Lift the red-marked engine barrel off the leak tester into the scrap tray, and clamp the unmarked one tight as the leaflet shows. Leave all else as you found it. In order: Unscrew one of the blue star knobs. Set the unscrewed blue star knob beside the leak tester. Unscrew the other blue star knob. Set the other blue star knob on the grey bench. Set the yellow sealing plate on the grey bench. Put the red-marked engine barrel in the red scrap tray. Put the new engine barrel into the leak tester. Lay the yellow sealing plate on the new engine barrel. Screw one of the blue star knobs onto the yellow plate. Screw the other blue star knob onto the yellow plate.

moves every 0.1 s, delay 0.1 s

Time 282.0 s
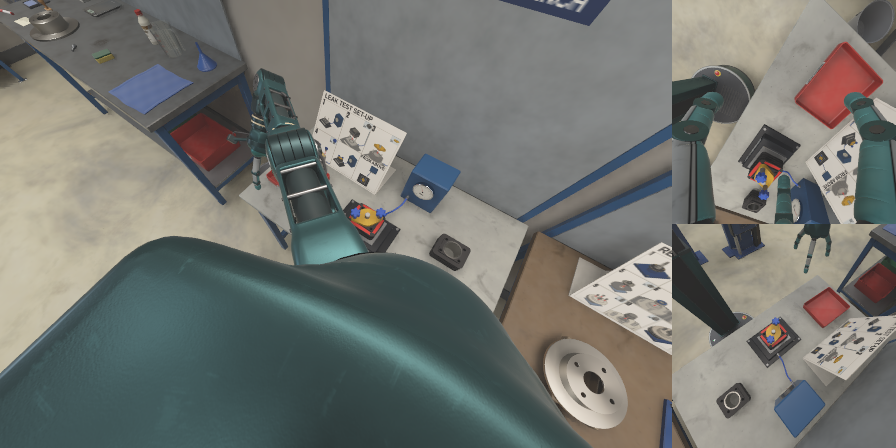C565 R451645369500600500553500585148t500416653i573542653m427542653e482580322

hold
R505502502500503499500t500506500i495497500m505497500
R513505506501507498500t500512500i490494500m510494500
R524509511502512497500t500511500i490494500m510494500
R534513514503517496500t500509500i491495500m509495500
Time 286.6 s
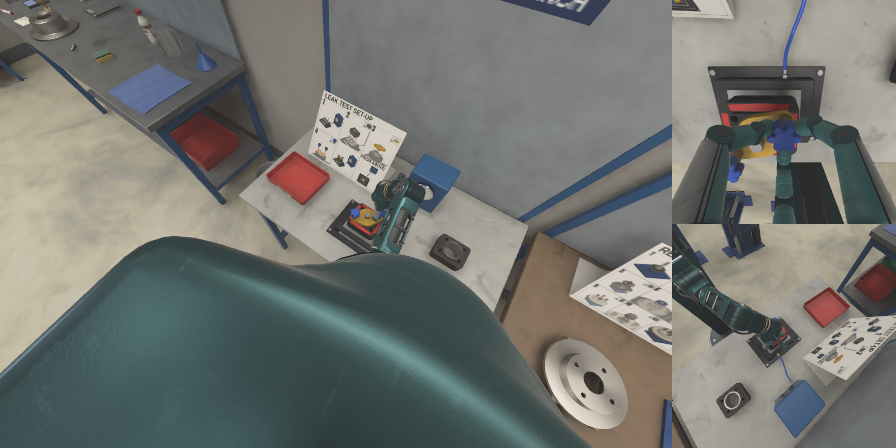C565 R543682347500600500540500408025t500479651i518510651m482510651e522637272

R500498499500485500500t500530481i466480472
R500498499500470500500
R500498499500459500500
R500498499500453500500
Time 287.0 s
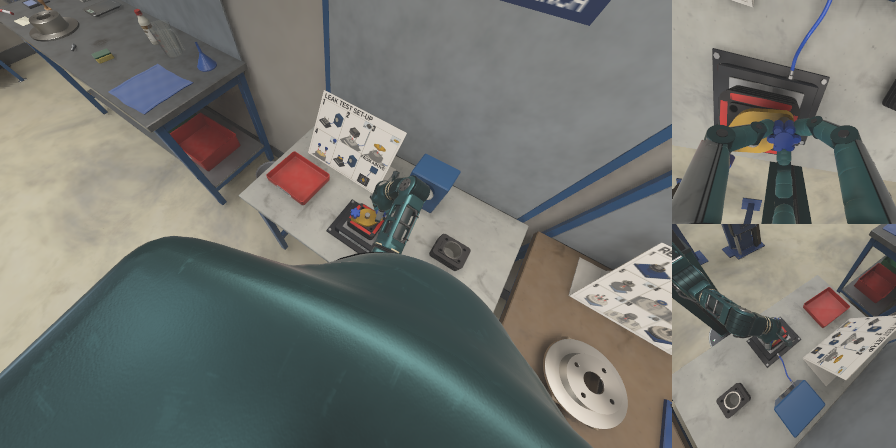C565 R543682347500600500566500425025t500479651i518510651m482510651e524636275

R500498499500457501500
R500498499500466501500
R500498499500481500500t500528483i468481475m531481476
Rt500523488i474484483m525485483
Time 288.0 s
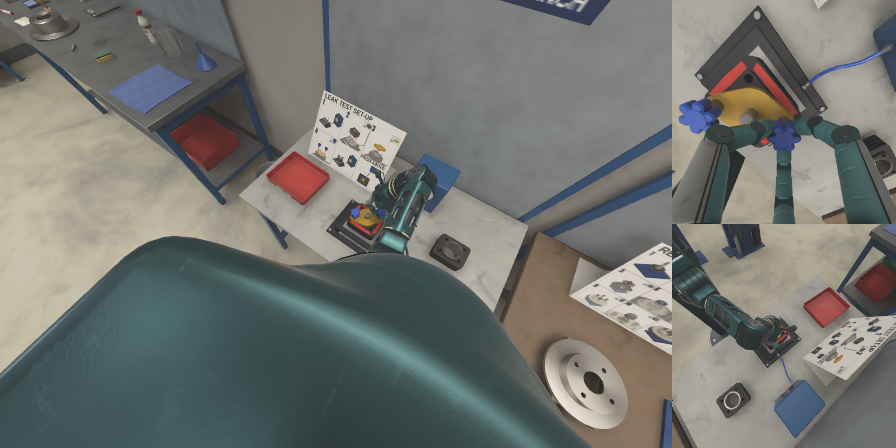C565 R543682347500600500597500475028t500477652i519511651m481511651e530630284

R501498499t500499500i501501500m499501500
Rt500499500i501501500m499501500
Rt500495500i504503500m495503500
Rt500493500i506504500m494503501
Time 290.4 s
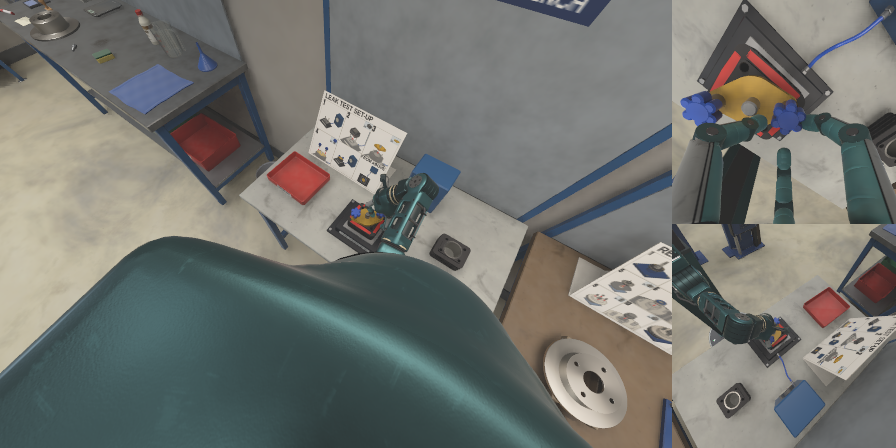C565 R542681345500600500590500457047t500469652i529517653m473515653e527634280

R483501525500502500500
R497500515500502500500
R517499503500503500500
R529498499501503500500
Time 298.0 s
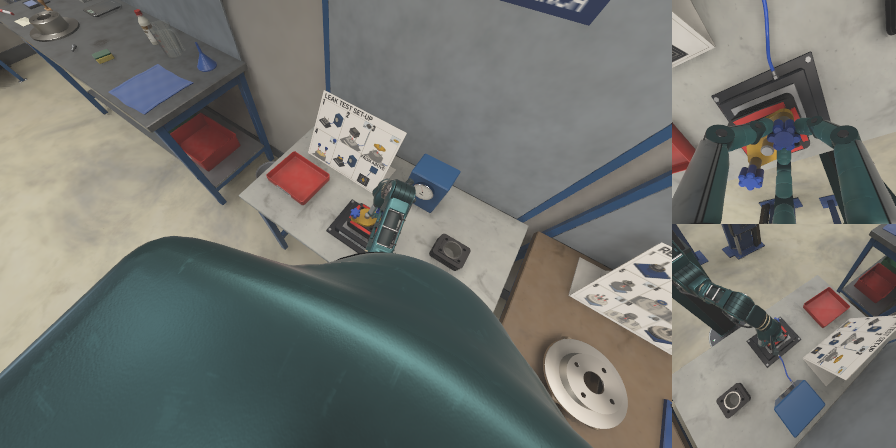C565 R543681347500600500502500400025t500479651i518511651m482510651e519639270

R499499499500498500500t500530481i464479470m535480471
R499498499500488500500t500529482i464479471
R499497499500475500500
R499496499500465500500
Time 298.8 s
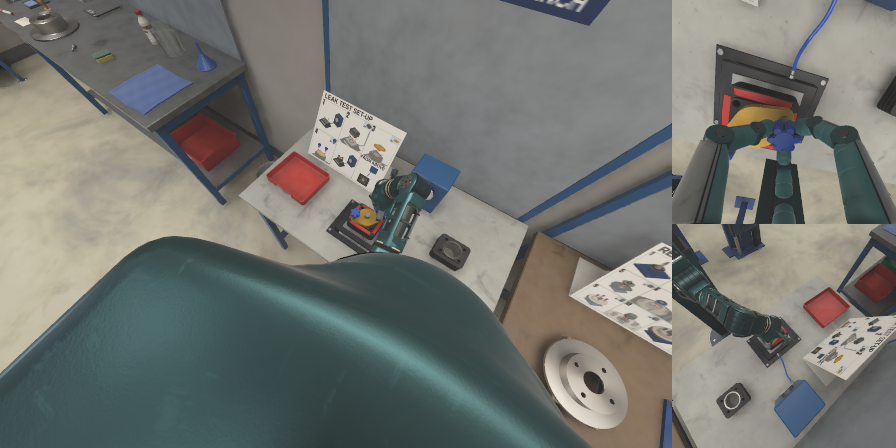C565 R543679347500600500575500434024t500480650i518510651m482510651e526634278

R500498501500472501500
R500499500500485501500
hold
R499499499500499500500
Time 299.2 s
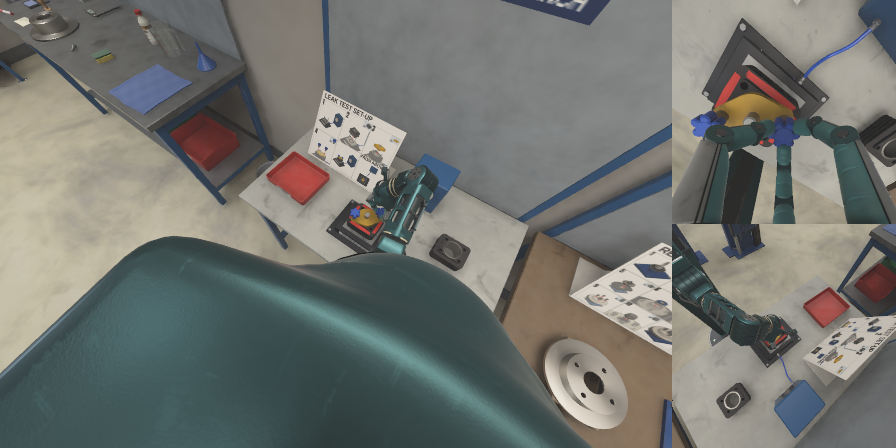C565 R543679347499600500589501454024t500480650i518510651m482510651e528632281

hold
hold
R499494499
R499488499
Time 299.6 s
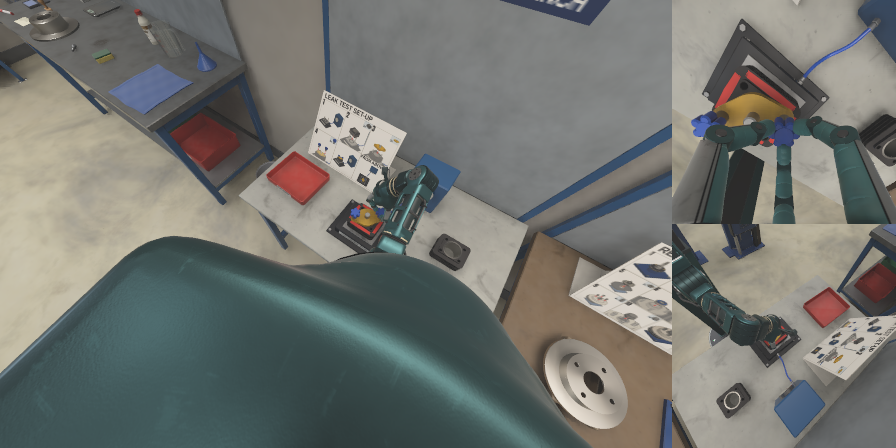C565 R543679347499600500589501454024t500480651i518510651m483510651e528632281

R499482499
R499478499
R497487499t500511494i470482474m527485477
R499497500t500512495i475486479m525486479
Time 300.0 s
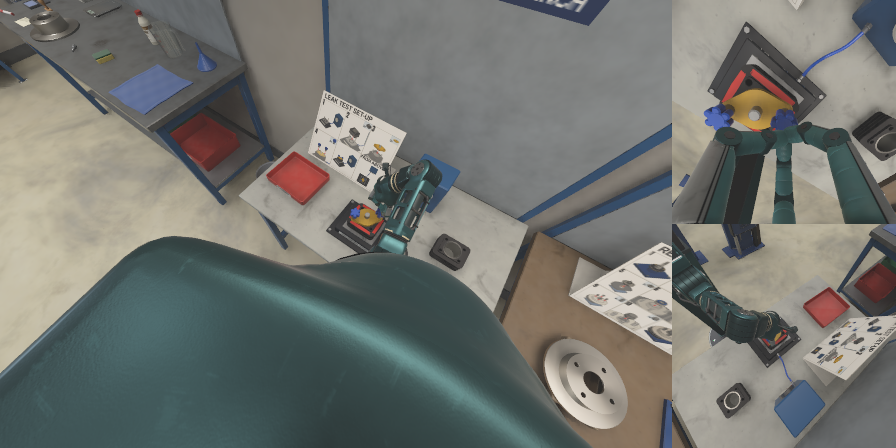C565 R543672347499600501589501455000t500496641i506504645m494504645e529631283

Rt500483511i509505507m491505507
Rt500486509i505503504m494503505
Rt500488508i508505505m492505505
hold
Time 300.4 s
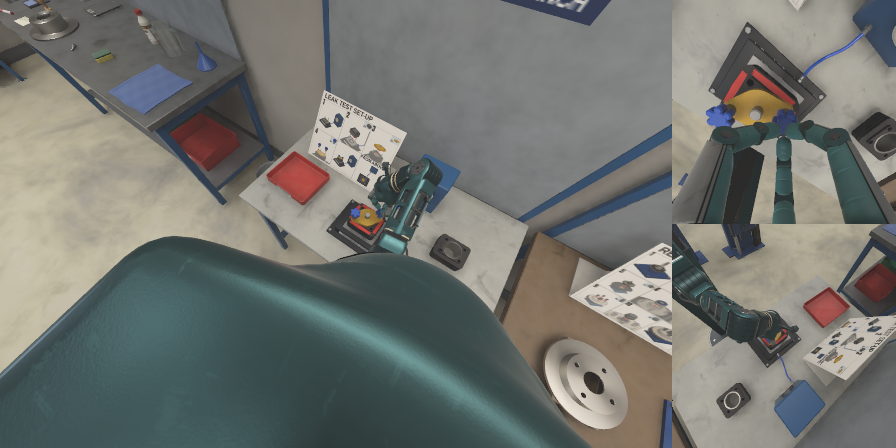C565 R543673347499600500589501455013t500483651i512507651m488507651e529631282

R499499499500501500500t500497501i506503502m495503502
R500499500500510500500t500492501i508505501m492505501
R500499500500521500500t500487500i512507500m488507500
R501499500500527500500t500484500i515508500m485509500
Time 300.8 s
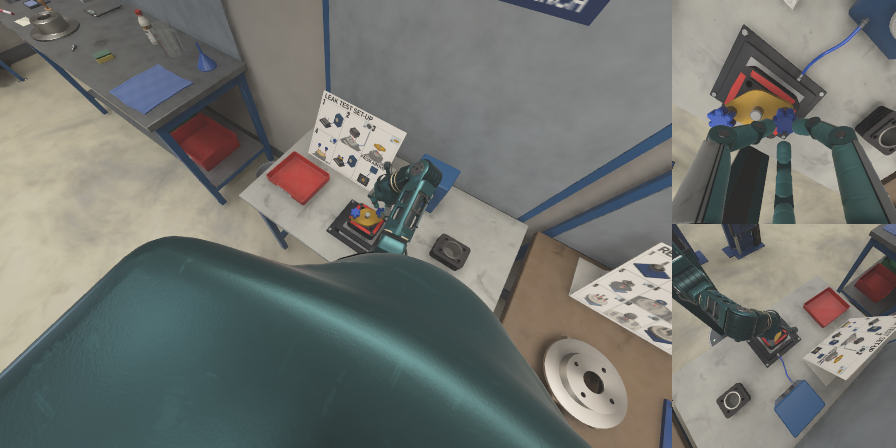C565 R543672347499600500581501442033t500475653i521512653m479512652e528633280

R500499499500529500500t500484500i515509500m485509500
R500498499500530499500i510506500
R500498499500531499500
R500498500500531500500
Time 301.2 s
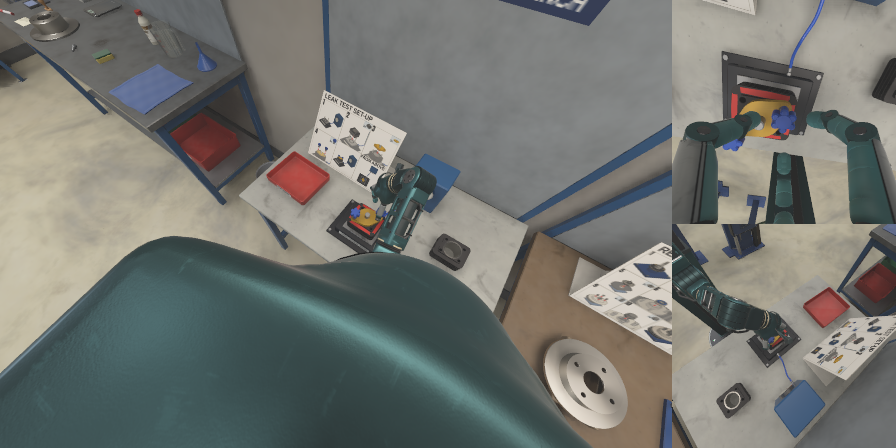C565 R543671347500600500547500411065t500459653i535520653m465520652e524636276

R500499500500530500500
R500499500500528500500
R499499500501524499500
R500499499500514499500
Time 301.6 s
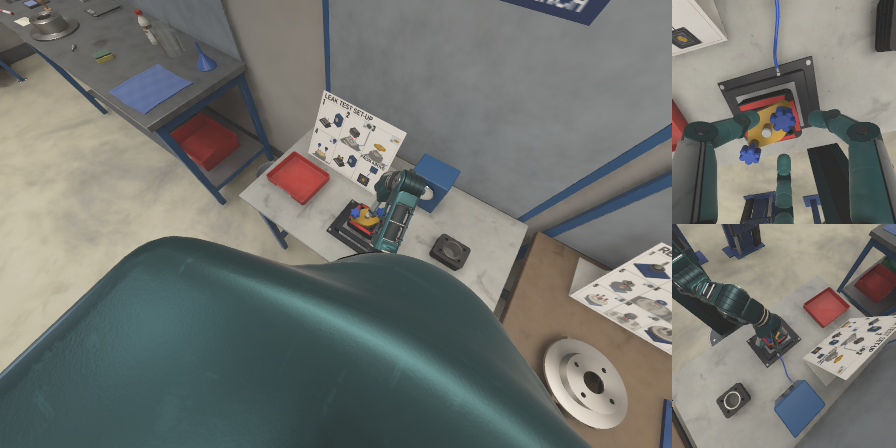C565 R543671347500600500506500400066t500459653i536521653m464521652e520638272

R500499500500505500500
hold
hold
hold
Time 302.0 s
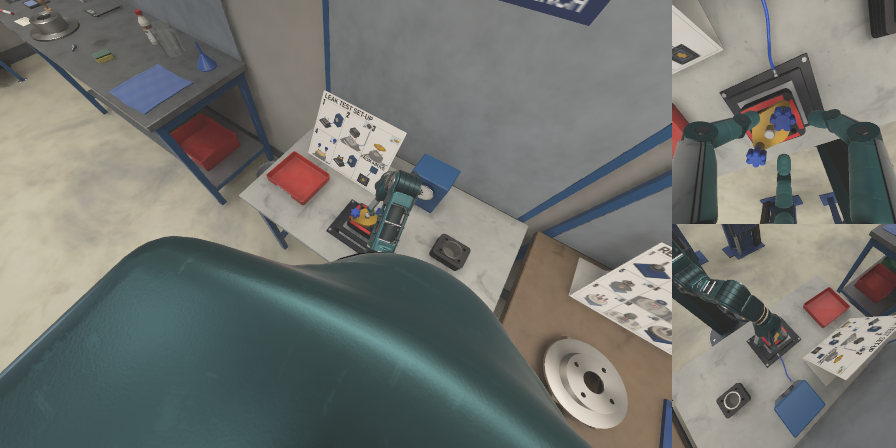C565 R543671347500600500501500400066t500459653i536521653m464521652e520638272

hold
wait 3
R501501499
hold
hold
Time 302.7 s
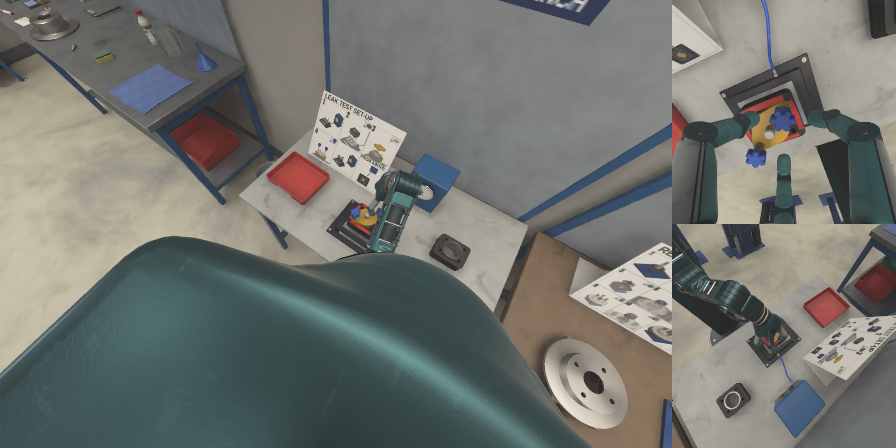C565 R544671346500600500502500400066t500459653i536521653m464521652e520638272

hold
R500506501500501500500t500505500i495497500m504498500
R500513501500502500500t500511500i491495500m509495500
R500517501t500512500i489494500m510494500
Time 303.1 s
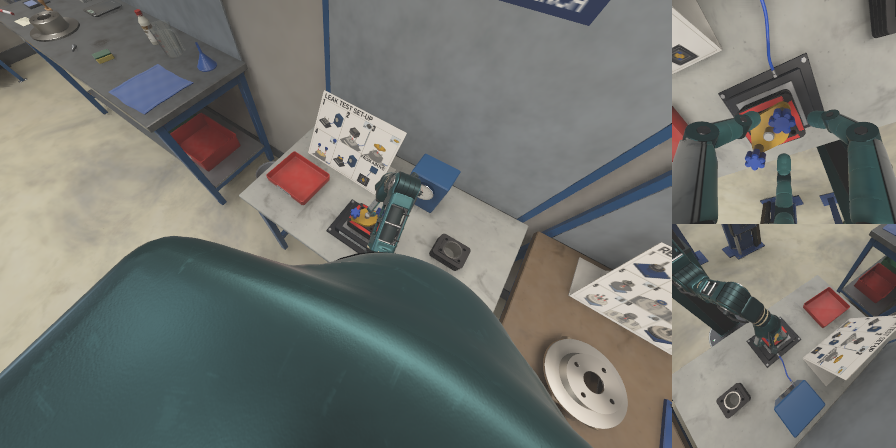C565 R544674347500600500500500400057t500464653i532518653m468519652e520638271

R500517501500501500500t500513500i489494500m510494500
R500516500t500513500i489494500m510494500
R500512499t500506500i490494500m511494500
R500507499t500500499i495497500m505497500
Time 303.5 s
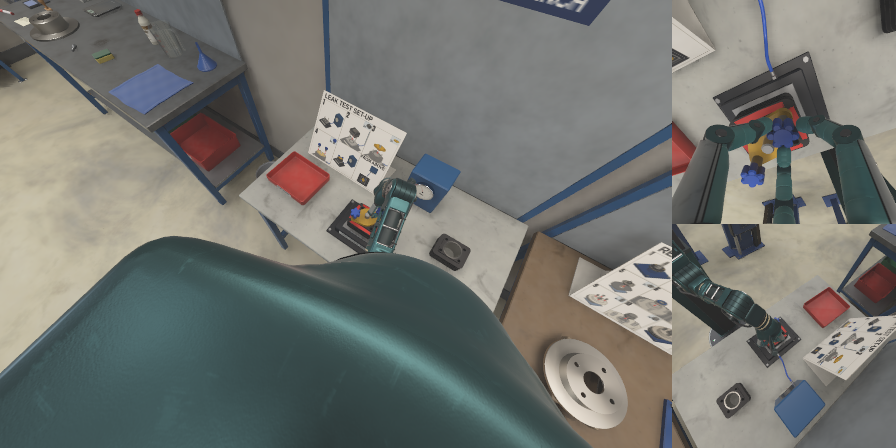C565 R544680347500600500499500400029t500477653i519511653m479512653e519638270

Rt500504499i498499499m501499499
Rt500517493i483490490m516491491
Rt500529486i469482478m530482479
Rt500536478i461477466m539477468
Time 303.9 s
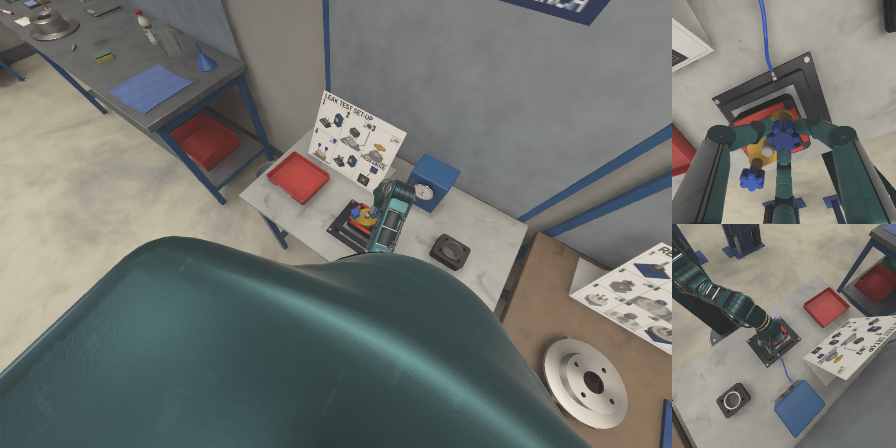C565 R544681347500600501499501400026t500479652i518510652m481511652e519639270

Rm538478469
hold
R501500498499498500500
R501500498499487500500
R501499498499475500500
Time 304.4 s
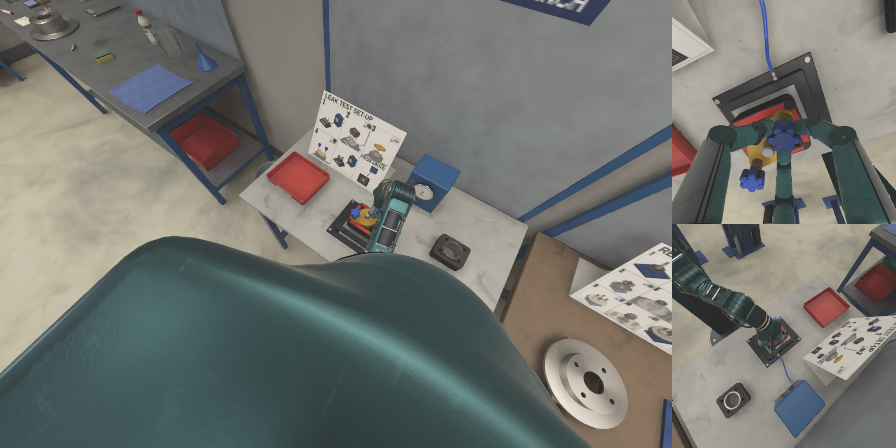C565 R544681347500600500500500400024t500480652i518510652m482510651e519639270

R501499498500464499500
R500498499500456500500
R498498498499451501500t500535478i463478469m542475466
R494497498499450501500i467481473m544474464
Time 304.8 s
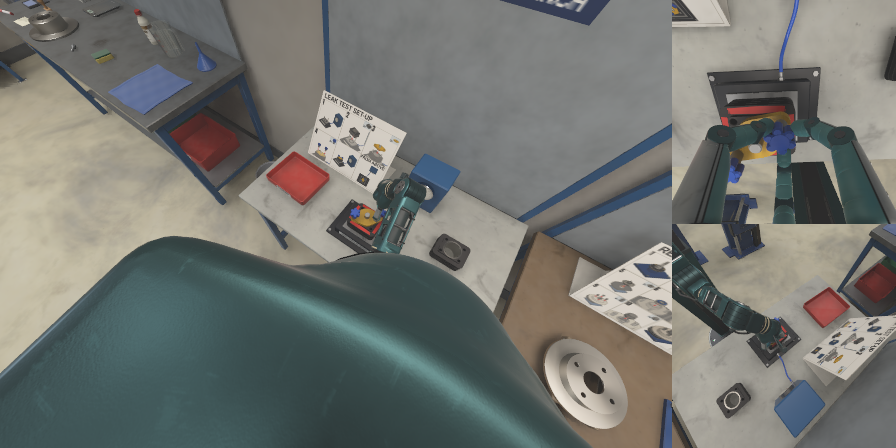C565 R545681347501600500551500414024t500477653i512507650m479512653e524635275

R490496497499451501500i470482473m541477467
R490496491499452500500
R495497491500460501500t500528482i475485478m546473465
R498497491498469502500
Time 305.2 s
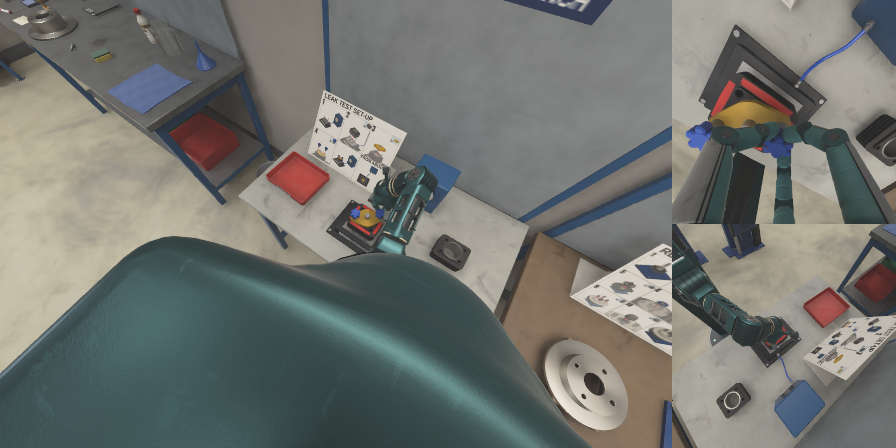C565 R544680348502600502591499458019t500485650i506504646m474515654e529631281

R498497491497482501500
R498498491
R498498491498498500500
hold
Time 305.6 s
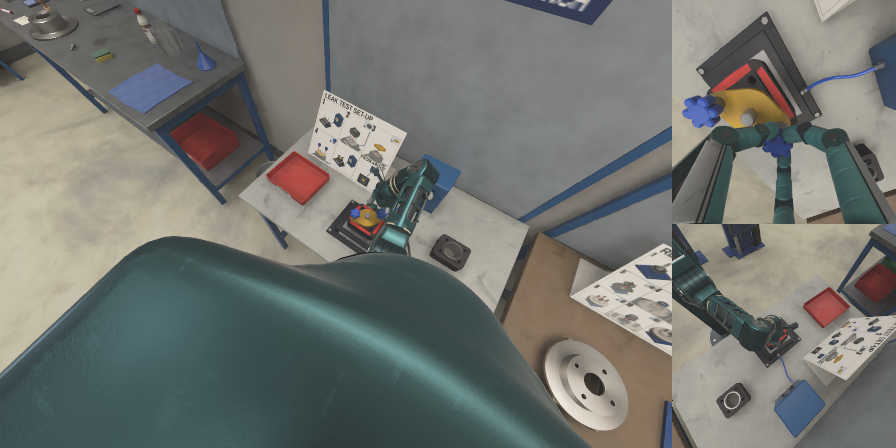C565 R544680348500600502599500485019t500484650i506504646m474515654e530628285

hold
hold
hold
R499499491498500500500t500515492i486492490m527484486
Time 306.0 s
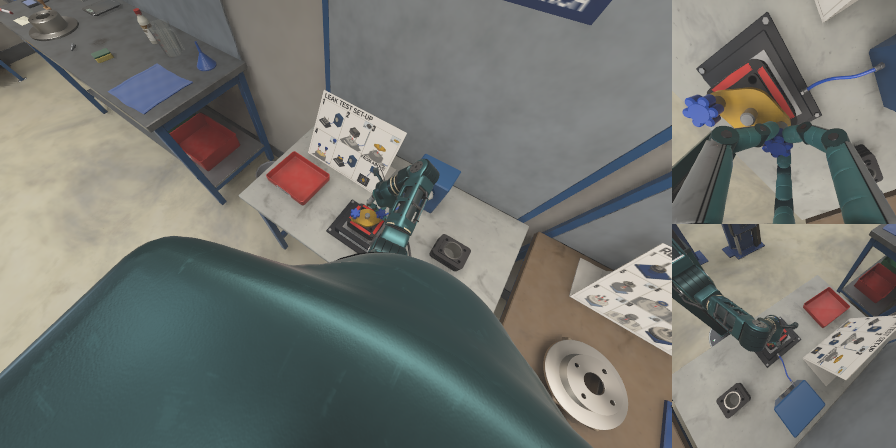C565 R544680348500600502599500486019t500484650i506504646m474515654e530628285

R499499491498501500500t500499500i499500500m501500500
R499500491498502500500i501500500m499500500
R499501491498502500500t500499500i501501500m499501500
R499502491498502500500t500499500i501501500m499500499
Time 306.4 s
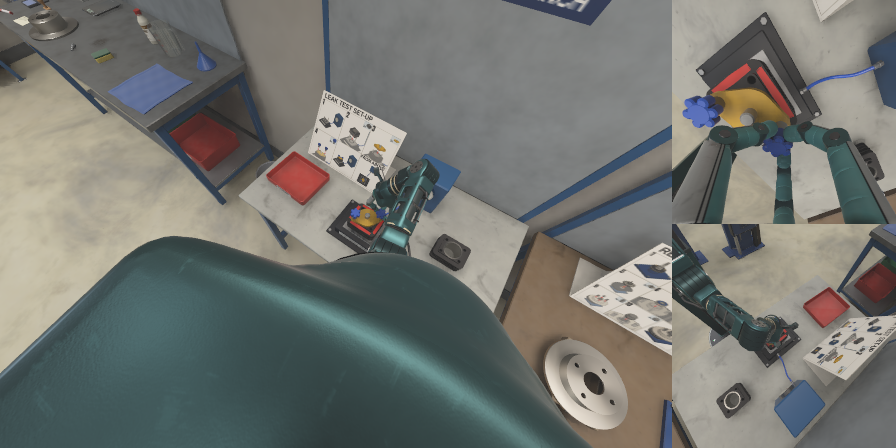C565 R544680348500600502599500484023t500482651i508504647m471516655e530629285

Rt500497500i502501500m499501499
R499502491498501500500t500488501i514508503m495503498
Rt500479501i525514505m491505498
R500502493499501501500t500478501i528516505
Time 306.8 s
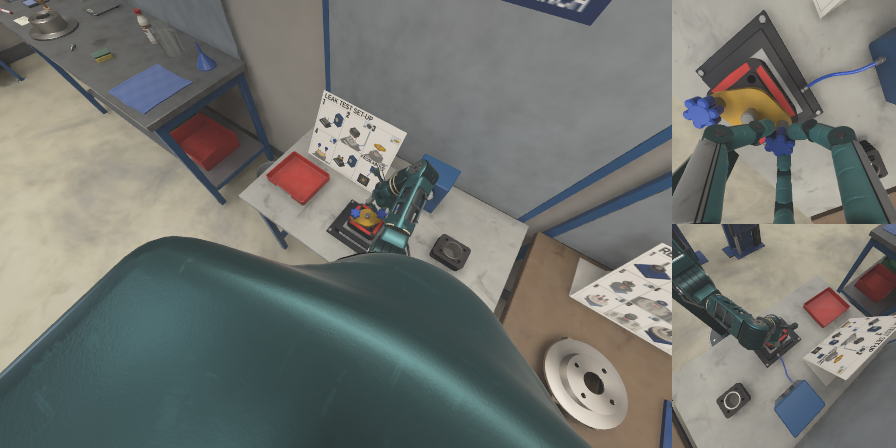C565 R544680347500600500598500482037t500474651i516509648m468518653e530629285

Rt500489501i520512503m498501499
Rt500499501i505503501m503498500
Rt500504500i497498500m504497500
Rt500503500i495497500
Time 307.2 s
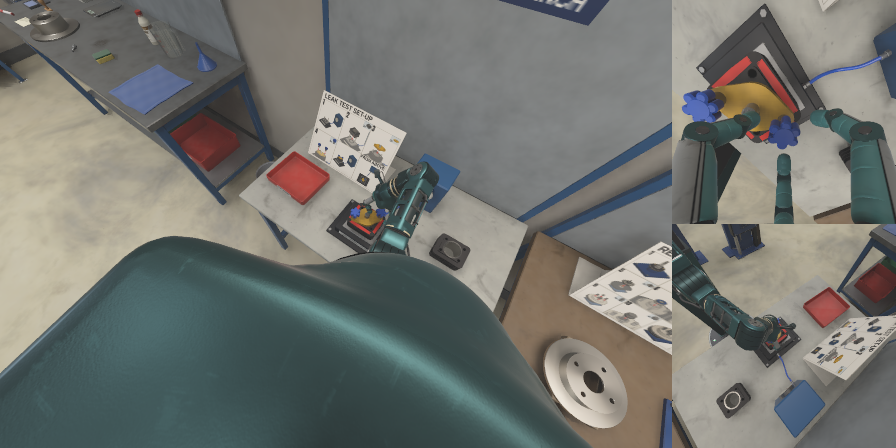C565 R544681347500600500598500481063t500461652i536521652m466520653e530629285

hold
Ri498499500
hold
hold
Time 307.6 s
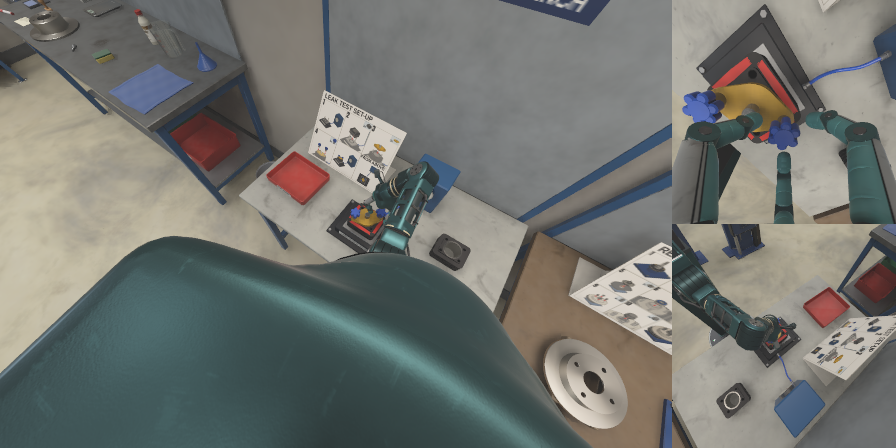C565 R544680347500600500598500481059t500463652i533519652m467519653e530629286

hold
R500500501500511500500
R500500500500524499500
R499500499500532499500
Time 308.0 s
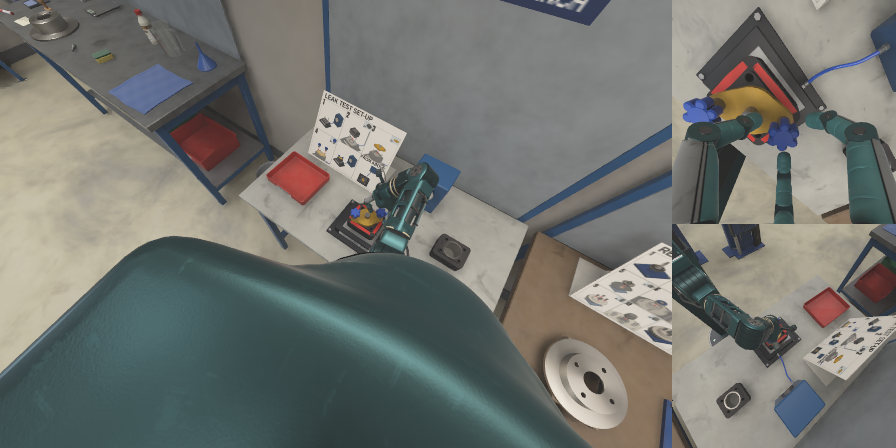C565 R544681347500600500593500464058t500463652i532519652m467519653e529631282

R499500500500535500500
R500500500500532500500
R500500500500525500500
R500500500500514500500
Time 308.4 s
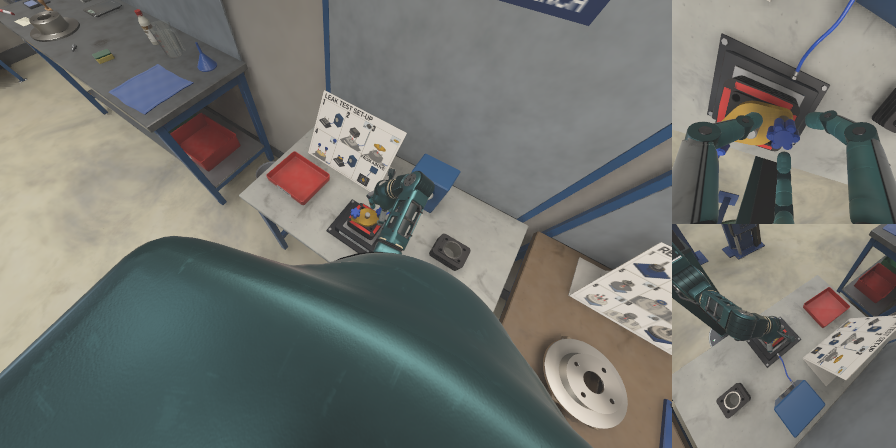C565 R544680347500600499567500426058t500463652i532519652m467519653e525635277

hold
hold
Rt500502500i498499500m502499500
Rt500508500i493496500m507496500
Rt500512500i490494500m510494500
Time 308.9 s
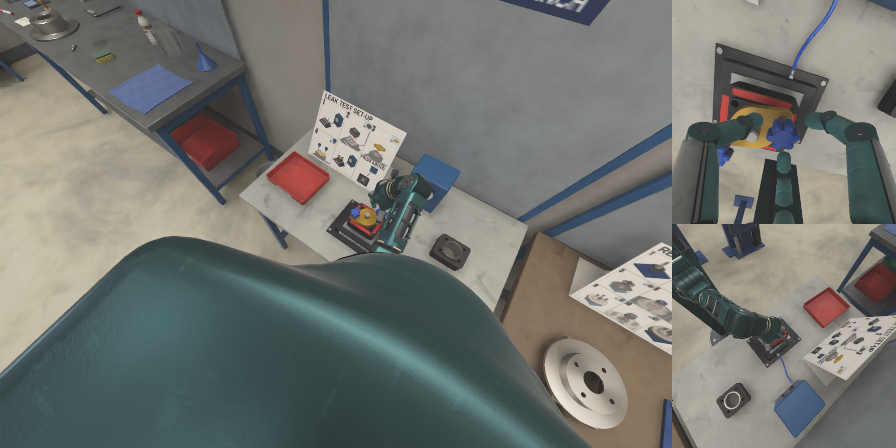C565 R544680347500600500564500423056t500464652i531518652m468518652e525635276

Rt500512500i490494500m511494500
Rt500512500i490494500m511494500
Rt500503499i496498499m505497498
Rt500512494i484491492m516491491
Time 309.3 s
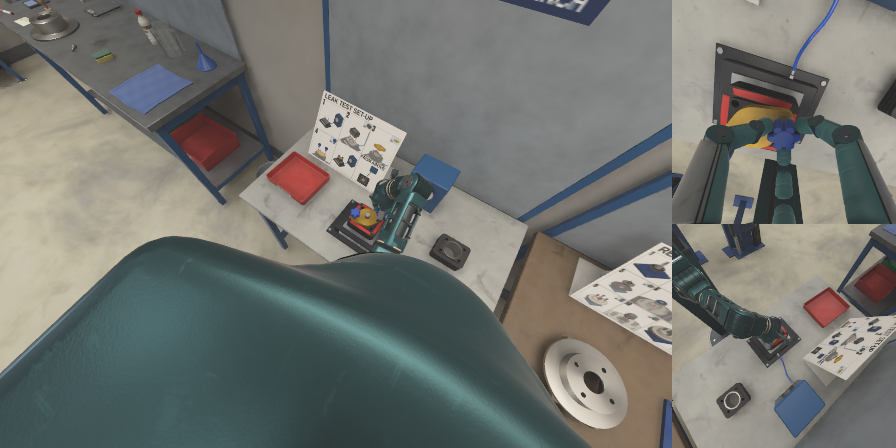C565 R543680347500600500564500423030t500477653i520512653m480511653e525635276

Rt500524486i471483479m529483479
Rt500532480i463479469m536479470
Rt500530481i464479471m535479471
Rt500529482i465480472m535480472
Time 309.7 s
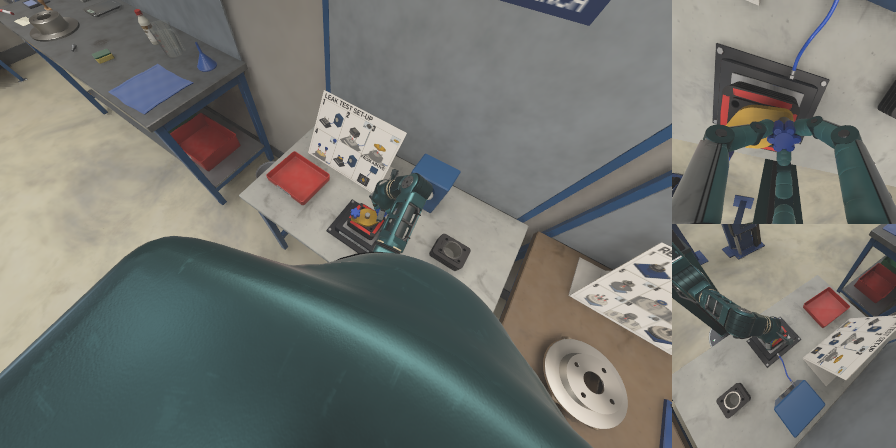C565 R543680347500600500564500423025t500479651i518510650m482510650e525635276

R500500500t500524486i470483479m530483479
Rt500520490i475485484m525485484
Rt500522489i473484482m527484482
Rt500520490i475485484m525485484
hold
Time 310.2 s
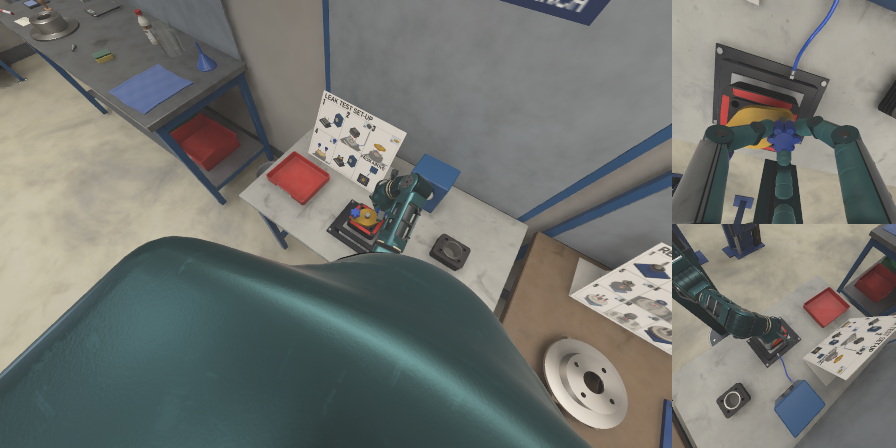C565 R543681347500600500564500423025t500479651i518511650m482510651e525635276

hold
R500496499
R500492499
R500490500
R500489500
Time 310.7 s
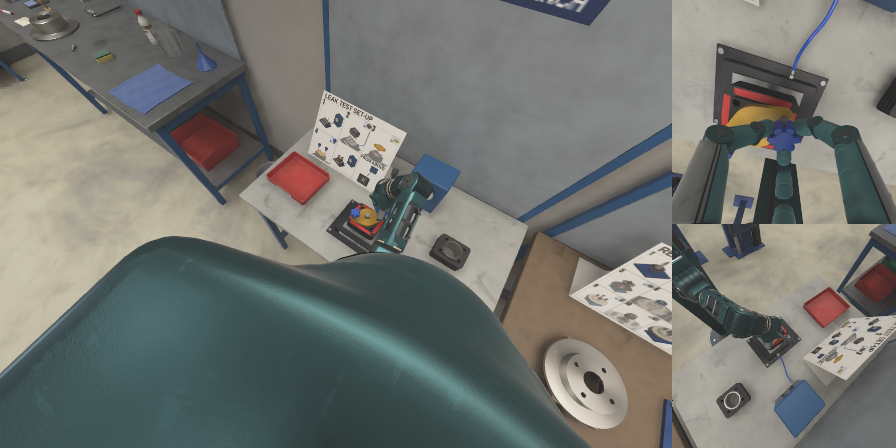C565 R543679347500600500564500423025t500479651i518511651m482510651e525635276

R500486500
R500485500
R500490500t500524487i471483480m529483480
Rt500527484i468481476m532481476
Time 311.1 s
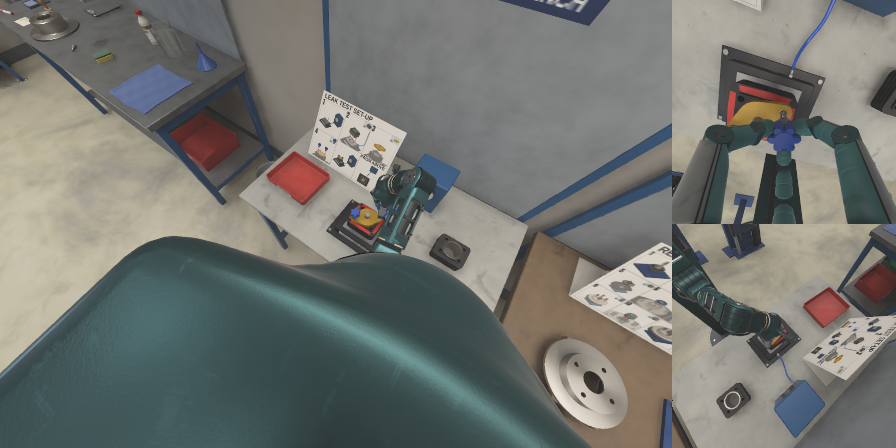C565 R543673347500600500564500423025t500479651i518511651m482510651e526634278

Rt500529482i465479472m535479472
hold
hold
R508504492500502500500
R517509483500505500500
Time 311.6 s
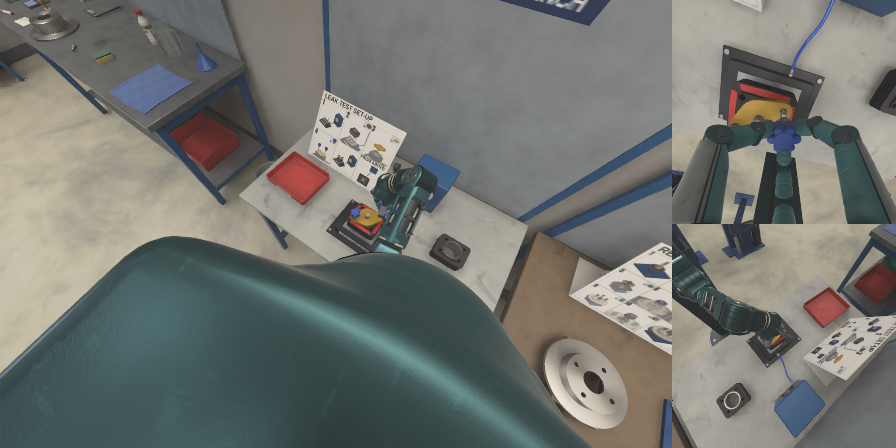C565 R543673347500600500564500423025t500480650i518510650m482510650e526634278

R525516474501507500500
R531523469501509500500
R531532468500510499500
R528539471500511499500
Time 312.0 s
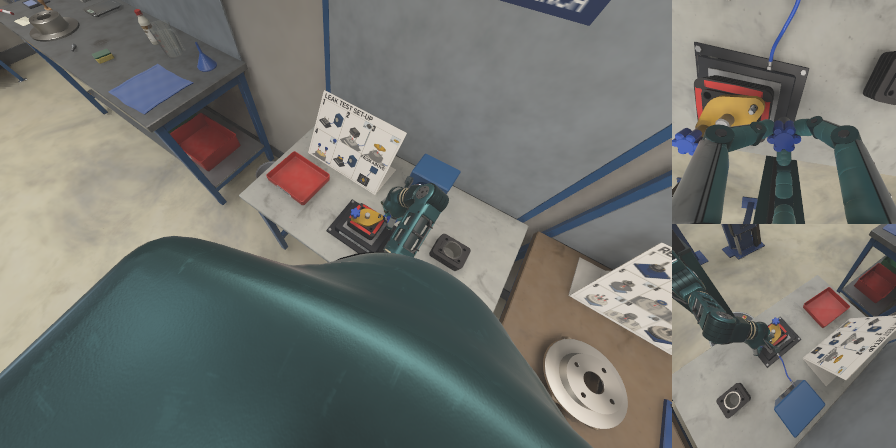C565 R556681335500600501554501416025t500480650i518510650m482510650e526638267

R524544475500511499500
R522546478500510499500
R520545479500509500500
R518540482500509499500
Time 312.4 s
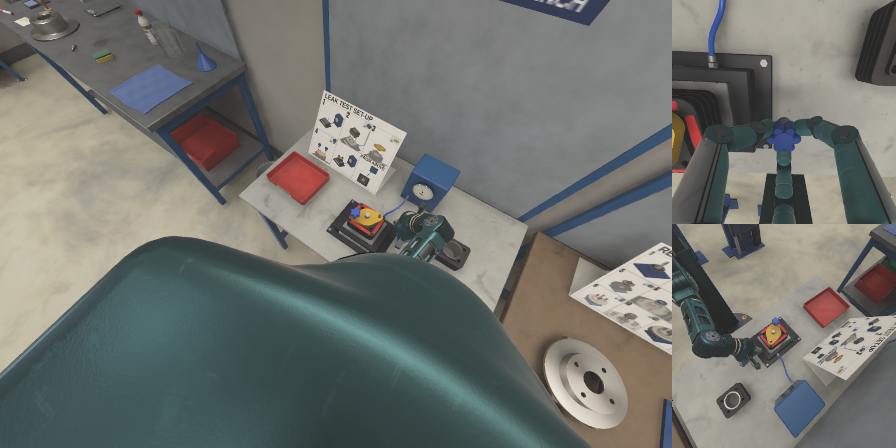C565 R566701324500600500540500409025t500480650i518510650m482510650e527640261

R512531488500506499500
R505522495
R501515499
R500511500
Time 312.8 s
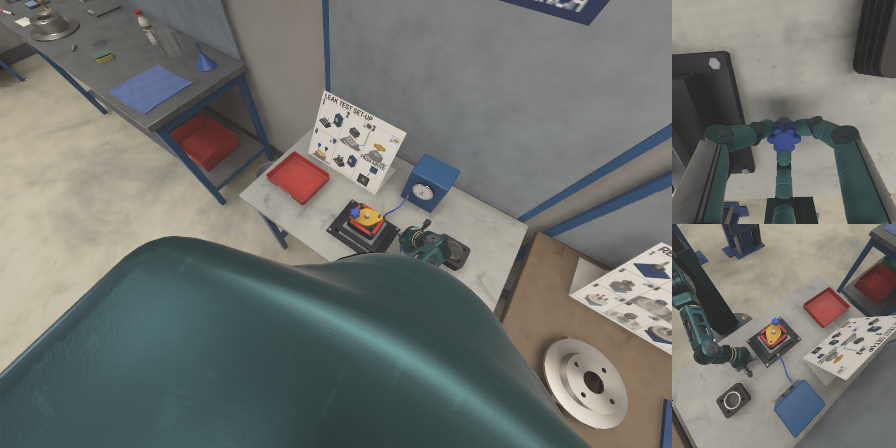C565 R570714320501600500534500406025t500480650i518510650m482510650e528639261

R500505500t500527484i468480475m532481476
Rt500521489i474484482m526484483
R499501500500501500500t500520490i475485484m524485485
Ri475484484m524485485
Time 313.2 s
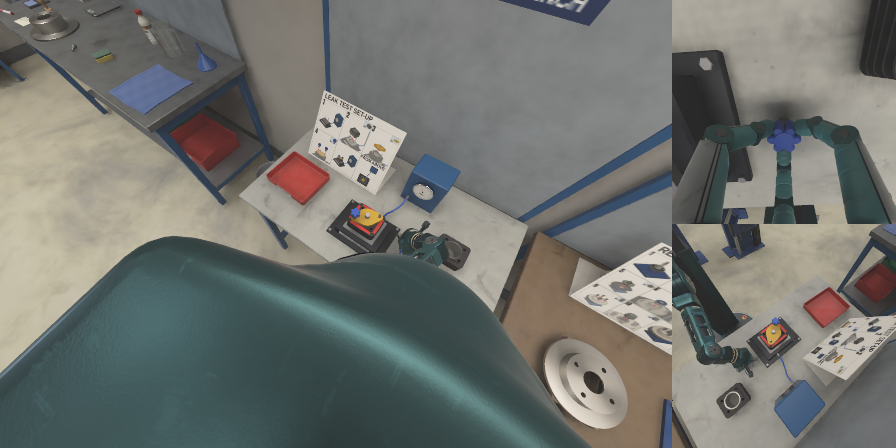C565 R571716320501600500534500406025t500479651i518510650m482510651e528639261

Rt500522489i473483482m526484483
Rt500525486i470481478m530482479
Rt500521489i475485483m525485484
Rt500507497i491494496m509494496
R500500500t500499500i500500501m499500500
Rt500499500i501500500
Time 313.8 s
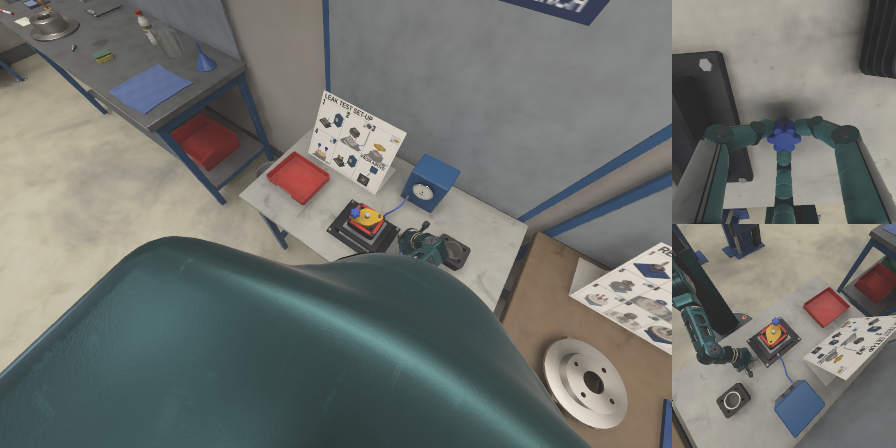C565 R571715320501600500533500406027t500478651i519511651m481511651e528639261

Rt500499500i501501500m499501500
Rt500498500i501501500m499501500
Rt500494500i505503500m495503500
Rt500486501i512507501m487507501
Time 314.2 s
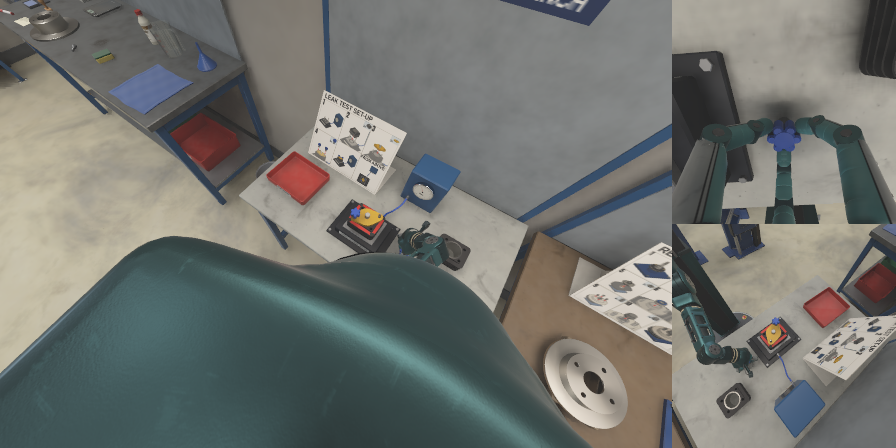C565 R571716320501600500533500406034t500474651i522513651m479512651e528639261

Rt500484501i515509501m485509501
hold
hold
Rt500498500
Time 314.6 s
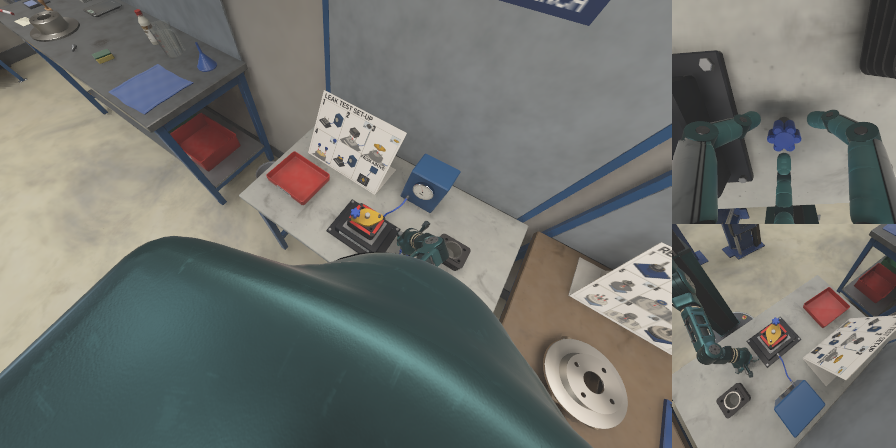C565 R571716320501600500533500406066t500459652i536521652m464521652e528639261

hold
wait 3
R500498500
R499488500
R495477500
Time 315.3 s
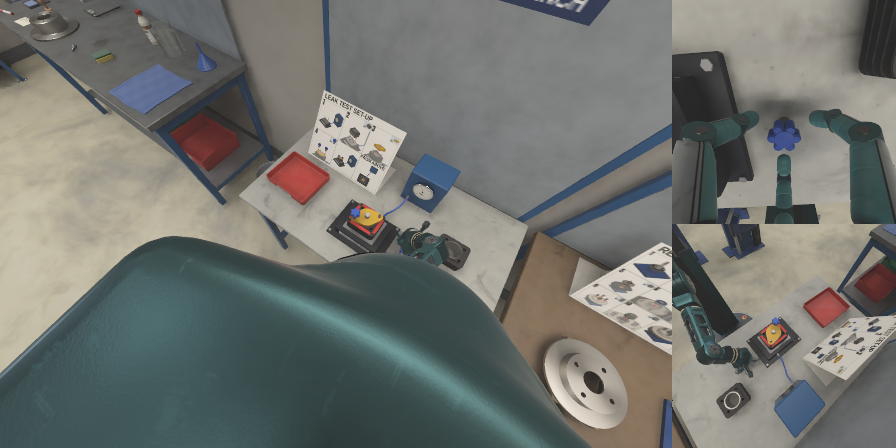C565 R570713320501600500533500406067t500458652i536521652m464521652e527639261

R481467501500499500500
R465460503
R457457504500499500500
R455457504500498501500
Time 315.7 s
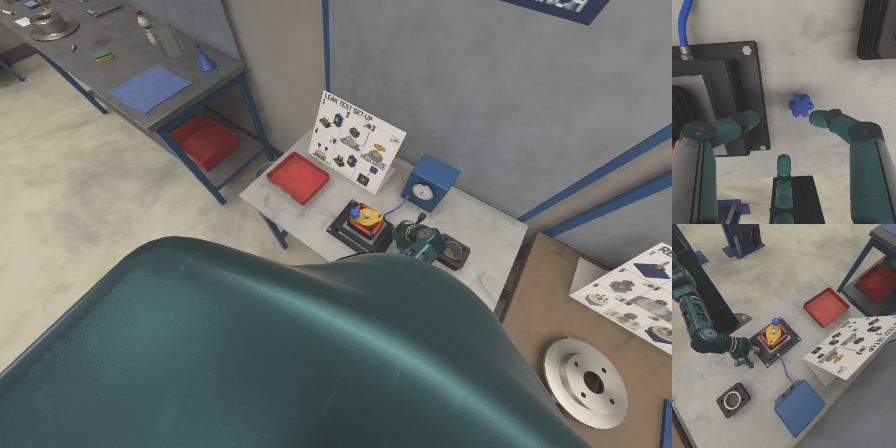C565 R558697321502600501535500406067t500458652i537521652m464521652e518642255

R454458508499498501500
R454461515
R455467525499499501500
R456472533500498501500
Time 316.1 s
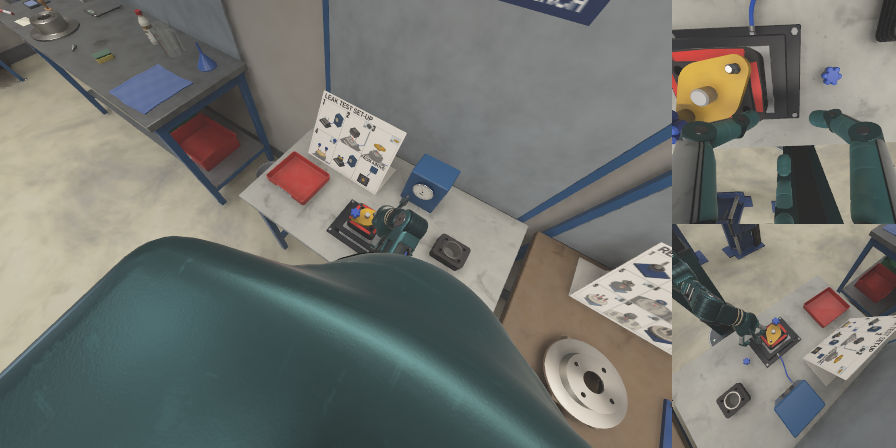C565 R538680328501600500537499407067t500458652i537521652m464521652e514642256

R459478541500498501500
R464484542
R473489535500499501500
R482493523
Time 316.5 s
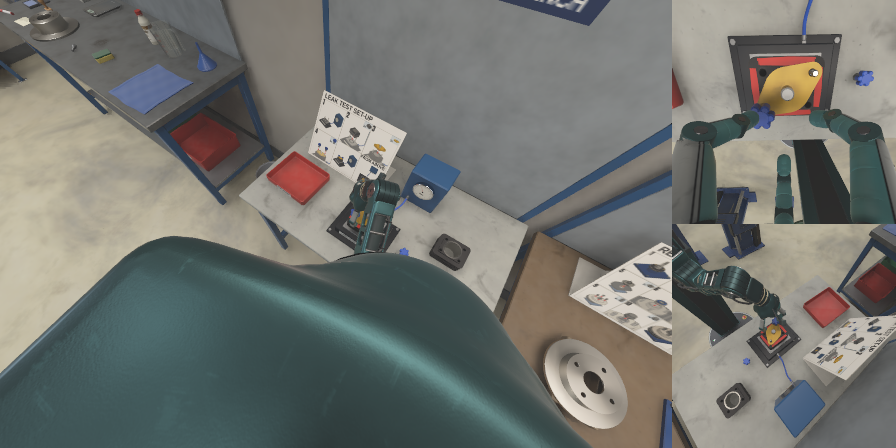C565 R522672344501600499539499408067t500458652i537521652m464521652e514639269

R491497511
hold
hold
hold
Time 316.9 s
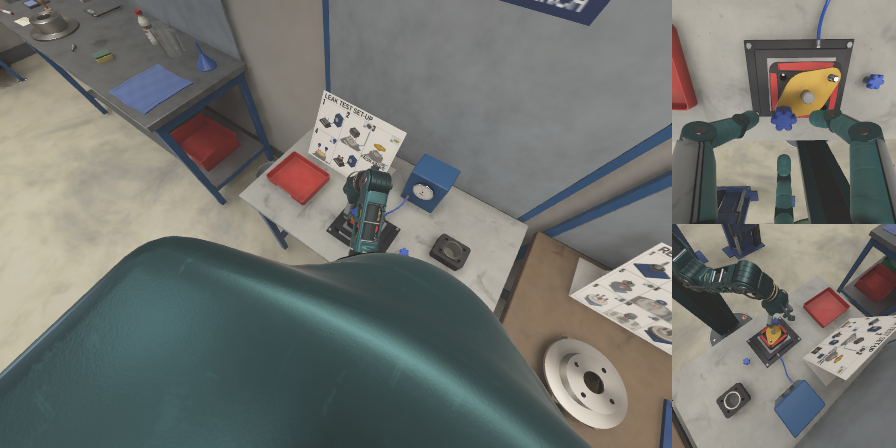C565 R520671347501600500539500408067t500458652i537521652m464521652e514639271

hold
hold
R500506500t500505500i495497500m504498500
R500513500t500511500i490494500m509495500
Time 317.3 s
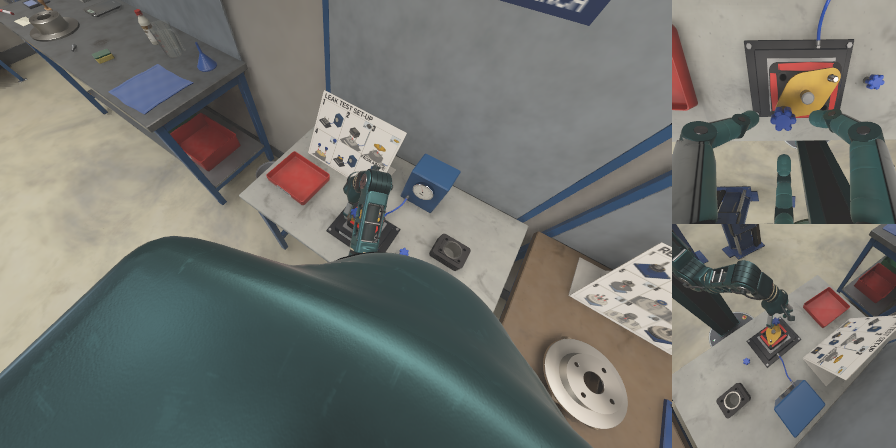C565 R520672347500600500539500408065t500459652i536521652m464521652e514639271

R500517500t500512500i490494500m510494500
R500518500t500512500i490494500m510494500
R500516500t500511500i490494500m510494500
R500512500t500511500i490494500m510494500
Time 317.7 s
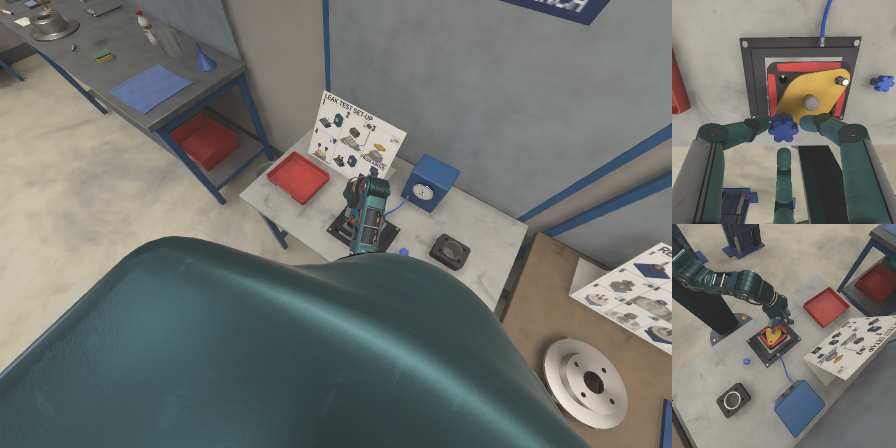C565 R520680347500600500539500408036t500475652i523513653m476514652e513639269

R500507500t500505500i495497500m508495500
Rt500498500i499500500m501499500
Rt500513494i483490491m515491492
Rt500526486i469482479m529483480
